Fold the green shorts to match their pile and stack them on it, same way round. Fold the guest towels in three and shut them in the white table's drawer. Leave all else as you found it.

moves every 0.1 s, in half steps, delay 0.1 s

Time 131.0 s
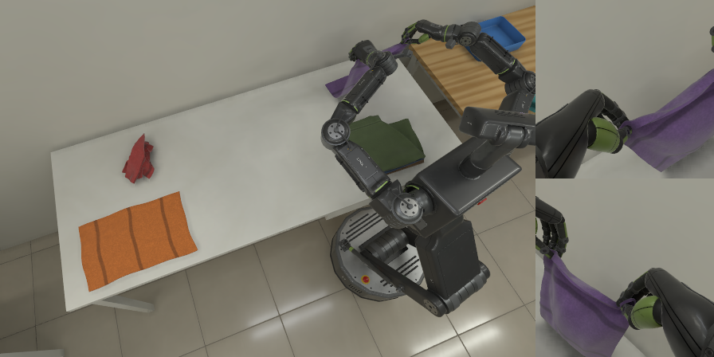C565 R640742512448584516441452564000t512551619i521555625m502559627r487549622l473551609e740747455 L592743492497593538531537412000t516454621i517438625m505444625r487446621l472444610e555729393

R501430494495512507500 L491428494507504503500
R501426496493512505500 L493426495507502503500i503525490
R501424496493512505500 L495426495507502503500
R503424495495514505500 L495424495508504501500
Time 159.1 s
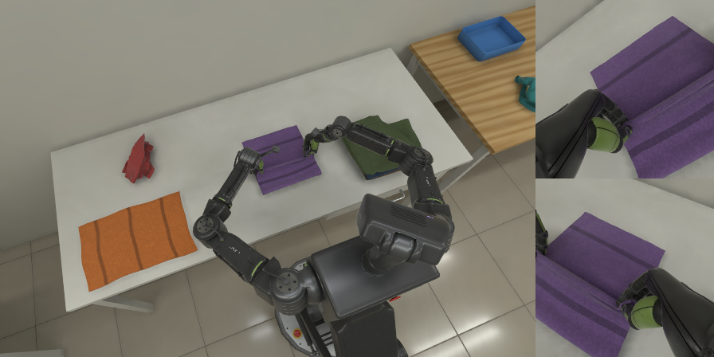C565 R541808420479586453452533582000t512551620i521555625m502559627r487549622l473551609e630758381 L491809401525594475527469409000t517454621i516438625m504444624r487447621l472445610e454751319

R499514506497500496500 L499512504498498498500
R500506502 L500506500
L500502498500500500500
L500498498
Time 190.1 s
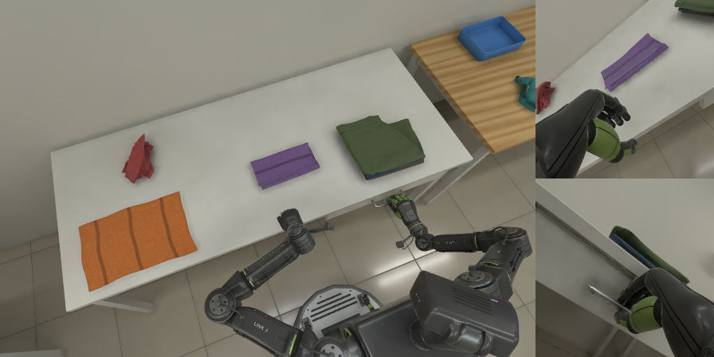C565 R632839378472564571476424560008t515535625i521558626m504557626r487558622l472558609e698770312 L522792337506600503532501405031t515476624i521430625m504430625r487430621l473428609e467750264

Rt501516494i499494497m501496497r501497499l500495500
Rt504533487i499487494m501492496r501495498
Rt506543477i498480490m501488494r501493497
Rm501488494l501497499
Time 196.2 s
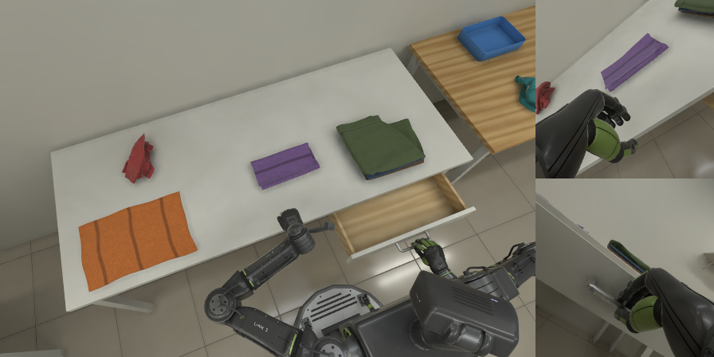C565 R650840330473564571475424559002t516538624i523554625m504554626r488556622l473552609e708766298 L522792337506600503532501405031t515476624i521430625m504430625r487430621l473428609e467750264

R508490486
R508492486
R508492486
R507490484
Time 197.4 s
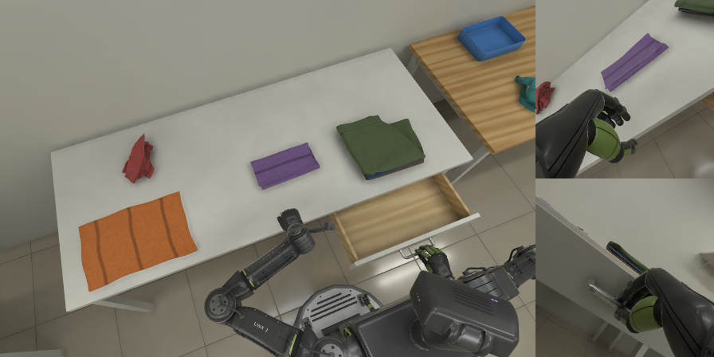C565 R653840323473564572476423559002t516538624i523554625m504554626r488556622l473553610e708767296 L522792337506600503532501405031t515476624i521430625m504430625r487430621l473428609e467750264

R507492484
R507492484
R506492487
R506492487
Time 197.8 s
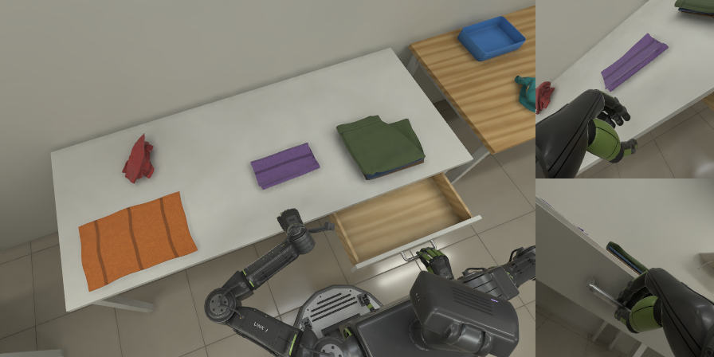C565 R654840320473564572476423559001t516538624i523554625m504554626r488556622l473553610e709767295 L522792337506600503532501405031t515476624i521430625m504430625r487430621l473428609e467750264

R508492486
R507492484
R507492484
R508492486
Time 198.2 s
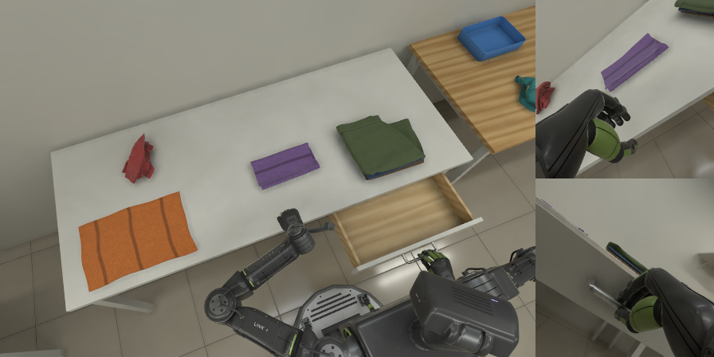C565 R654840318473564572476423559001t516538624i523554625m504554626r488556622l473553610e709768295 L522792337506600503532501405031t515476624i521430625m504430625r487430621l473428609e467750264

R506492487
R506492487
R507492484
R507492484
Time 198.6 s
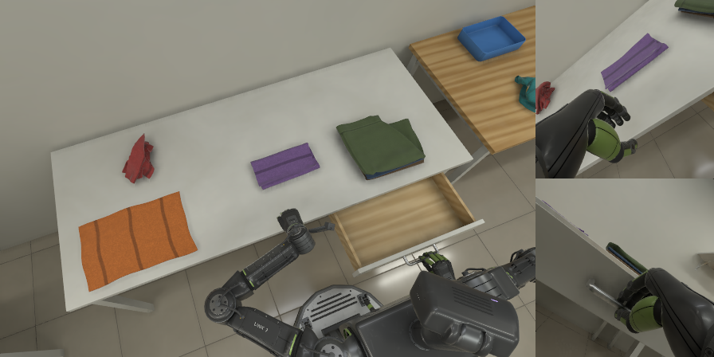C565 R655840316473564572476423559001t516538624i523554625m504554626r488556622l473553610e709768294 L522792337506600503532501405031t515476624i521430625m504430625r487430621l473428609e467750264

R507492484
R508492486
R506492487
R506492487
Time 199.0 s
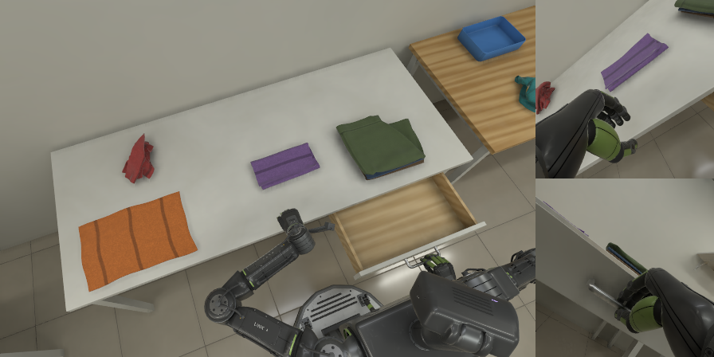C565 R656840313473564572476423559001t516538624i523554625m504554626r488556622l473553610e709768293 L522792337506600503532501405031t515476624i521430625m504430625r487430621l473428609e467750264

R507492484
R507492484
R507492484
R506492487
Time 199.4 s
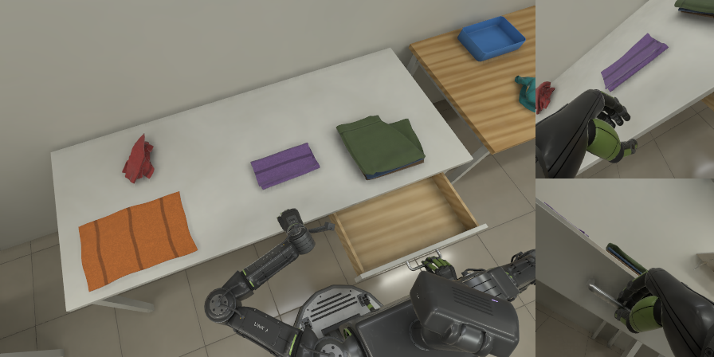C565 R657840311473564572476423559001t516538624i523554625m504554626r488556622l473553610e709769293 L522792337506600503532501405031t515476624i521430625m504430625r487430621l473428609e467750264

R506492487
R506492487
R507492484
R507492484
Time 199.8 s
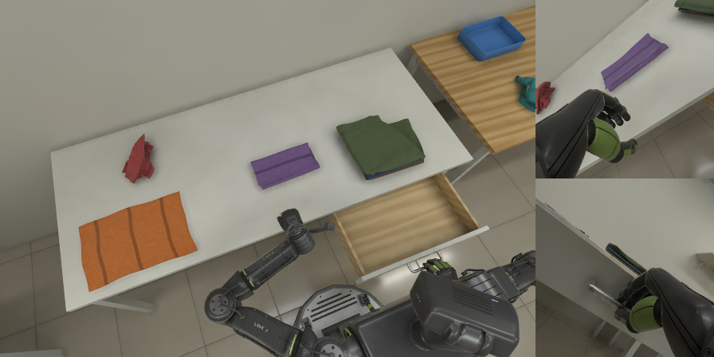C565 R658840309473564572476423559001t516538624i523554625m504554626r488556622l473553610e709769292 L522792337506600503532501405031t515476624i521430625m504430625r487430621l473428609e467750264

R507492484
R506492487
R506492487
R507492484
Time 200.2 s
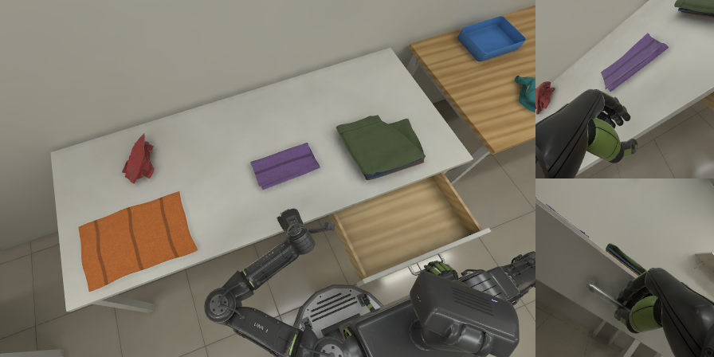C565 R659840306473564572476423559001t516538624i523554625m504554626r488556622l473553610e709770291 L522792337506600503532501405031t515476624i521430625m504430625r487430621l473428609e467750264

R507492484
R507492484
R505492485
R505492485
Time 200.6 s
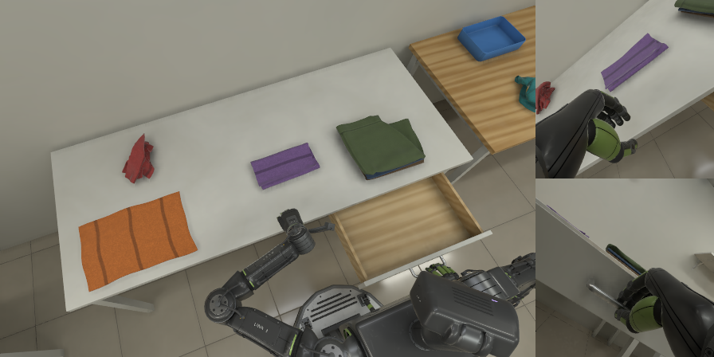C565 R660840304473564572476423559001t516538624i523554625m504554626r488556622l473553610e709770290 L522792337506600503532501405031t515476624i521430625m504430625r487430621l473428609e467750264

R506492487
R506492487
R507492484
R507492484
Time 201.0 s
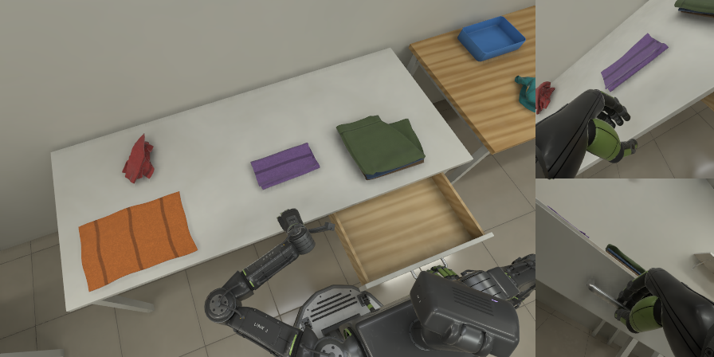C565 R660840302473564572476423559001t516538624i523554625m504554626r488556622l473553610e709771289 L522792337506600503532501405031t515476624i521430625m504430625r487430621l473428609e467750264

R507492484
R506492487
R506492487
R506492487
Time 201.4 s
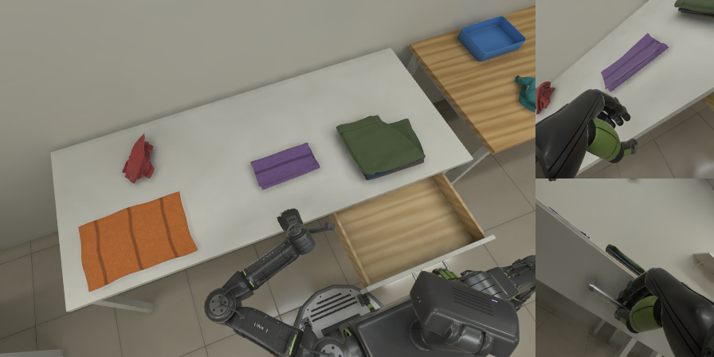C565 R661840299473564572476423559001t516538624i523554625m504554626r488556622l473553610e709771288 L522792337506600503532501405031t515476624i521430625m504430625r487430621l473428609e467750264

R507492484
R507492484
R507494484
R506494487
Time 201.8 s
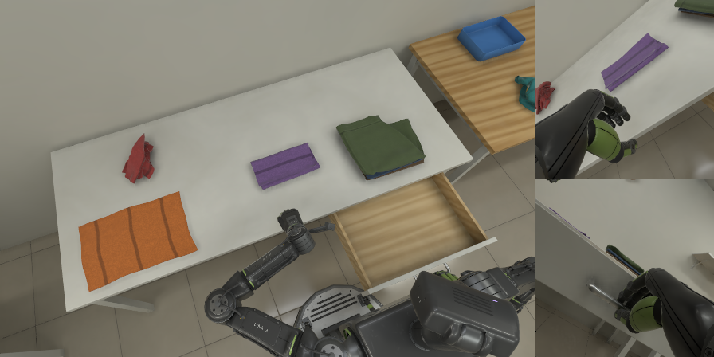C565 R662840297473564572476423559001t516538624i523554625m504554626r488556622l473553610e709772287 L522792337506600503532501405031t515476624i521430625m504430625r487430621l473428609e467750264

R506492487500502500500
R505492485
R507492484
R507494484
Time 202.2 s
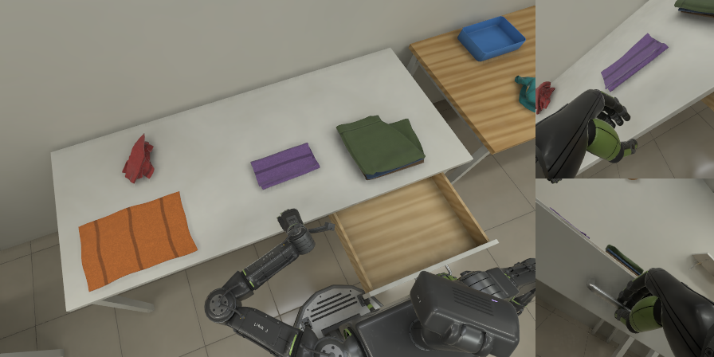C565 R663840294473564572476423559001t516538624i523554625m504554626r488556622l473553609e709773286 L522792337506600503532501405031t515476624i521430625m504430625r487430621l473428609e467750264

R505494485
R498498498500500500500
R498498500
R500496498
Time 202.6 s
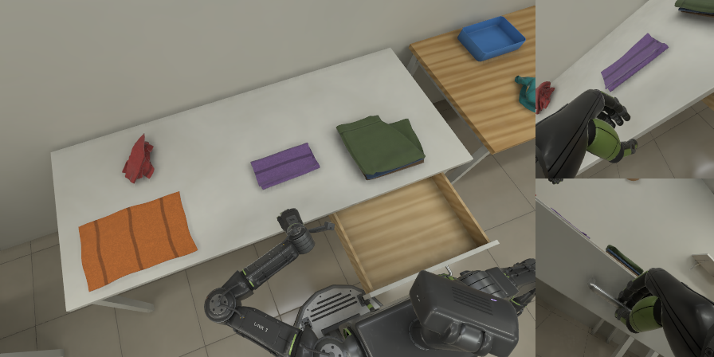C565 R663841294474564573475423559000t516538624i523554625m504553625r488556622l472553610e709773286 L522792337506600503532501405031t515476624i521430625m504430625r487430621l473428609e467750264

hold
hold
R498498500500500500500
hold
hold
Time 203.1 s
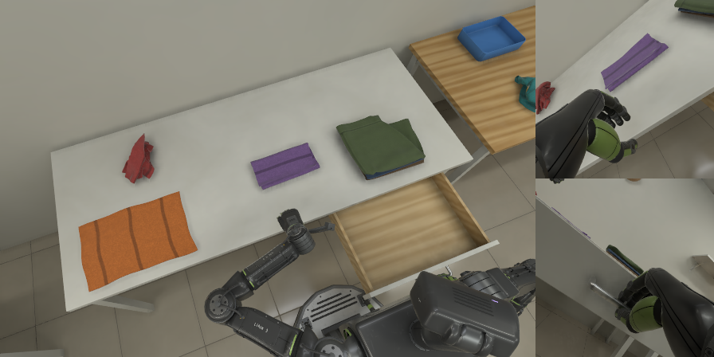C565 R663841294474563573474423558000t516539624i523554625m504552625r488556622l473553609e709773286 L522792337506600503532501405031t515476624i521430625m504430625r487430621l473428609e467750264

hold
Rt503527487i497487494m501494496r500496499l500498499
Rt500507498i499497499m500499499r500499500l500499500
Rt500499500i501502500m500502500r500502500l500502500
Rt500497500i501504500m500503500r500504500l500503500
Rt500495500i501506500m500508500r500505500l500509500
Rt500485499i499516500m500516499r500513500l500521500
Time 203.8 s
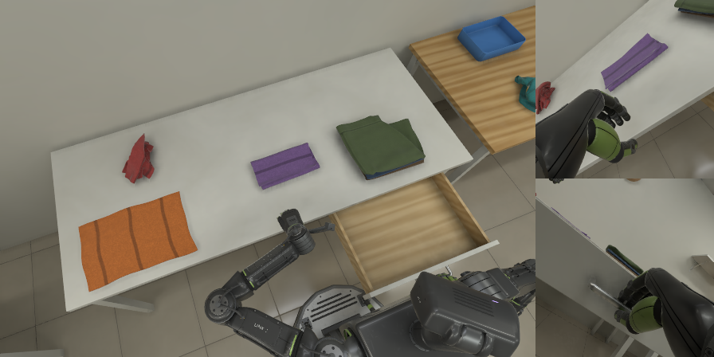C565 R663841294474563573475423558005t516536624i523556625m504555625r487558622l472554609e709773286 L522792337506600503532501405031t515476624i521430625m504430625r487430621l473428609e467750264

Rt499487500i499512501m500513500r500510500l500515500
Rt499493500i498507500r500507500
Rl500501500
Ri499500500
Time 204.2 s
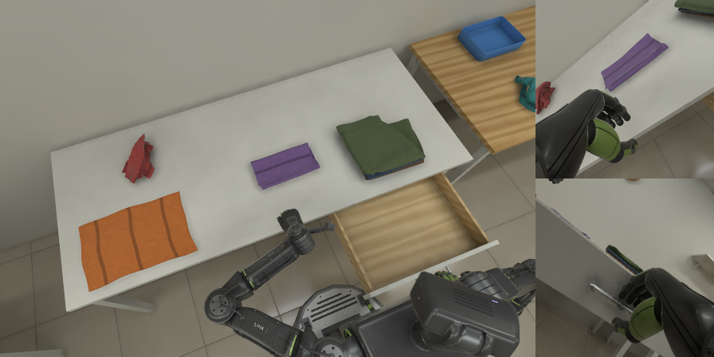C565 R663841294473563573475423558032t515523624i522570625m504570625r487570622l472572609e709773286 L522792337506600503532501405031t515476624i521430625m504430625r487430621l473428609e467750264

hold
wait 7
R507488482t500498500i500503500m500503500r500503500l500503500
R513476469498500502500e512486479
R512460467e520468478
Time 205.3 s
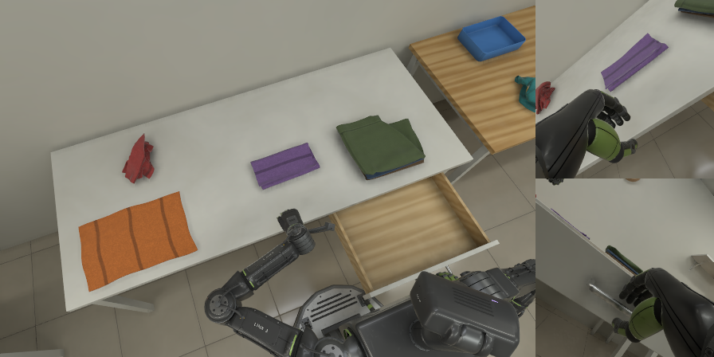C565 R664839292473563573475423559034t515523624i521571625m504572625r487572622l472574610e709773285 L522792337506600503532501405031t515476624i521430625m504430625r487430621l473428609e467750264

R510442478e524454487
R511420496498500500500e526434507
R512410512496500503500t500497500i500503500m500502500r500503500l500503500
R506426523
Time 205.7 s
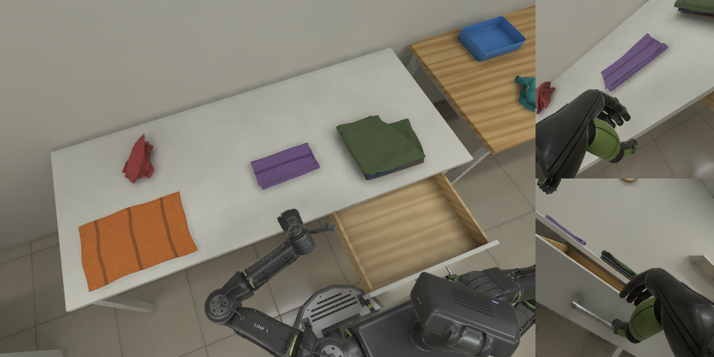C565 R667826289473565571476424560037t515521624i521573625m504573625r487573622l472575610e714763283 L522792337506600503532501405031t515476624i521430625m504430625r487430621l473428609e467750264

R498452531i500502500
R488470547500500502500
R479482565
R471488583
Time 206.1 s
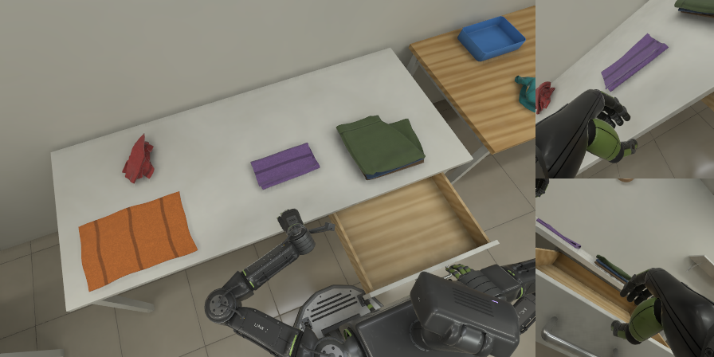C565 R666816297472565571477424561041t515519624i521575625m504575625r487576622l473578610e715751290 L522792337506600503532501405031t515476624i521430625m504430625r487430621l473428609e467750264

R463488594
R459488599
R460490601t500497500i500502500m500503500r500502500l500502500 Lt500506500i500494500m500494500r500494500l500494500
R461488597 Lt500508500i500492500m500492500r500492500l500492500
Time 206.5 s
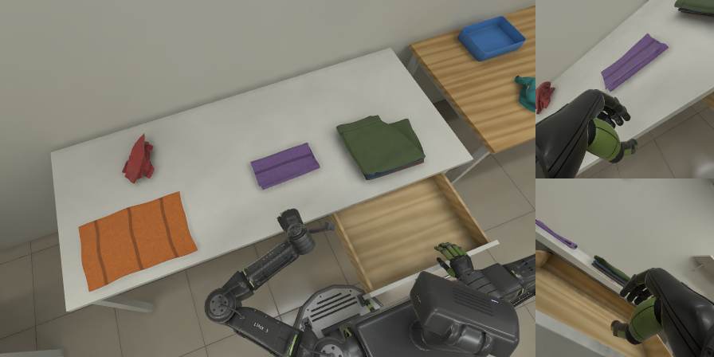C565 R659814317472565571477424561042t515519624i521575625m504575625r487576622l473578610e715744296 L522792337506600503532501405032t515476624i521430625m504430625r487429621l473427609e467750264

R464486590
R460482581493498495500 L498498500500504502500
R457478573486498492500 L498498500501508504500
R447472565484498491500 L498500500501510504500
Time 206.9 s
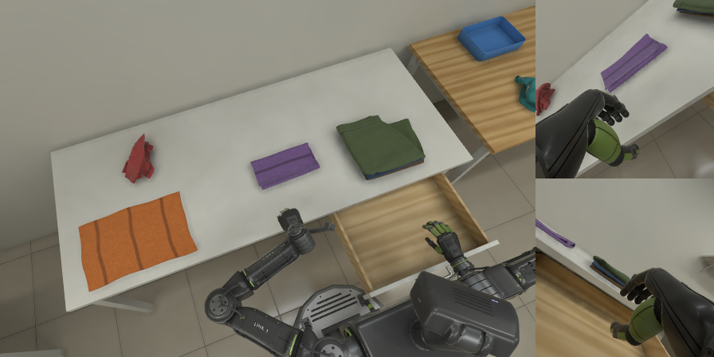C565 R651811337473568568475426563046t515516624i521577625m504578625r487578622l473580610e714738299 L522792337505600503530501405047t515484624i521422625m504422625r487422621l473420609e467750264

R440470558484496491500 L498500500503512504500
R431468554484496491500 L496498503503510504500
R424468549486496490500 L497498505501510504500
R419466546486496490500 L497498505501510504500
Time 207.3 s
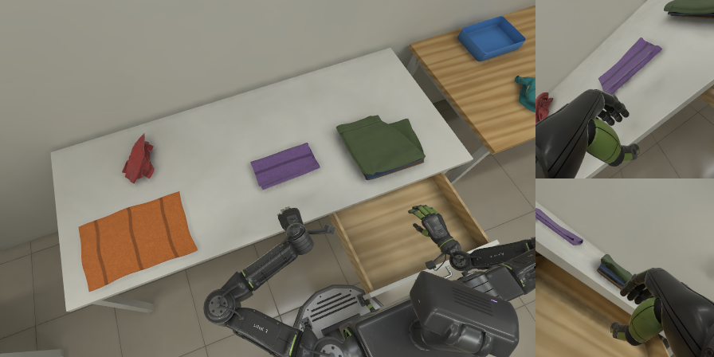C565 R638805349477577559469436571046t515516624i521577625m504578625r487578622l473580610e713733300 L522792338502600504523503403047t515484624i521422625m504422625r487422621l473420609e466750263

R417466546486496492500 L497500505501510504500
R415468544484496493500 L497500507501510504500
R415472544486496492500 L495498507503510504500
R417476544486494492500e453598545 L496498509503510504500
